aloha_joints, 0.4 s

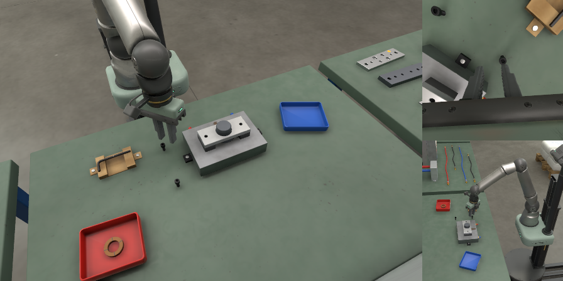R joints 11 17 18 107 -11 52 -120, 526 18 923, 10 -5 -99, -74 -67 -4, 26. Torso joints 405. Camera 990 -27 1443, -59 22 -77, 39 92 -4
[0.196, 0.294, 0.308, 1.867, -0.186, 0.907, -2.096, 0.24, 0.405]

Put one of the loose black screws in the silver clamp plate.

[0.279, 0.348, 0.342, 1.828, -0.135, 0.989, -2.129, 0.24, 0.406]
